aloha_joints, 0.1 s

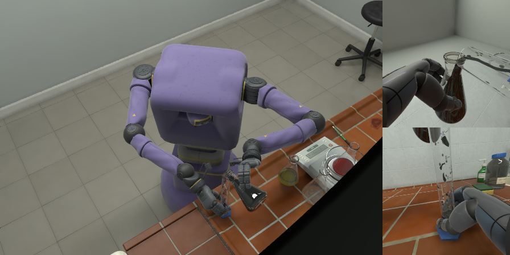R joints 94 -1 -86 65 -121 24 -103, 635 204 38, -7 77 -63, 94 26 22, 20, tips 18 23 105, 26 58 106, 7 58 106. L joints 116 56 -96 113 -15 -59 86, 681 268 268, 96 17 -24, -27 20 -94, 47, tips 21 -4 106, 26 -66 107, 7 -66 107. Torso joints 214. Camera 1330 244 1291, -64 -15 -75, -20 98 -3
[2.028, 0.974, -1.668, 1.964, -0.264, -1.030, 1.501, 0.57, 0.021, -0.004, 0.106, 0.026, -0.066, 0.107, 0.007, -0.066, 0.107, 1.648, -0.022, -1.506, 1.129, -2.108, 0.414, -1.800, 0.24, 0.018, 0.023, 0.105, 0.026, 0.058, 0.106, 0.007, 0.058, 0.106, 0.214]

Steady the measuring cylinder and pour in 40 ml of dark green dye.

[2.027, 0.974, -1.667, 1.963, -0.273, -1.030, 1.502, 0.39, 0.021, -0.053, 0.091, 0.026, -0.034, 0.094, 0.007, -0.047, 0.102, 1.647, -0.024, -1.506, 1.127, -2.104, 0.415, -1.802, 0.06, 0.016, 0.031, 0.103, 0.026, 0.052, 0.104, 0.007, 0.055, 0.105, 0.214]
